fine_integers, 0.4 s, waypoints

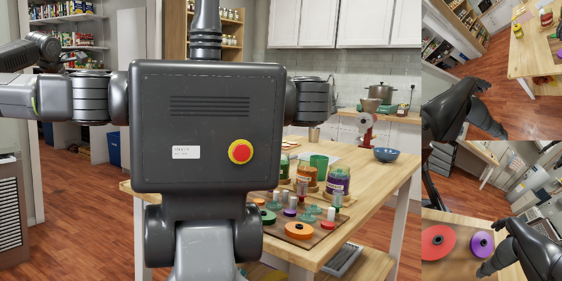R 462 -92 91, -1 0 -100, -24 97 0, 96, tips 15 -9 124, 24 102 125, 6 103 125, -10 40 67, -21 39 60. L 411 364 320, 0 0 -100, -97 25 0, 96, tips 15 12 123, 21 -106 124, 4 -106 125, -13 -107 122, -28 -104 102. Base. Camera -704 87 480, 97 -14 -21, -14 -99 3
46209,-9153,9082,3713,-31133,-8,9600,1496,-856,12414,2365,10226,12511,619,10277,12537,-982,4026,6651,-2128,3876,5981,41067,36413,31956,-19170,24843,3,9600,1506,1200,12308,2109,-10566,12424,400,-10619,12530,-1253,-10691,12154,-2814,-10437,10222,0,0,0

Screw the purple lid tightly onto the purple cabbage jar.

46325,-6769,6825,4013,-31187,-13,9600,1499,-831,12379,2374,10269,12532,614,10258,12539,-986,4029,6680,-2133,3881,5950,41025,36353,31976,-19170,24841,1,9600,1506,1200,12308,2109,-10565,12424,400,-10619,12530,-1254,-10691,12154,-2813,-10436,10223,4,-2,1
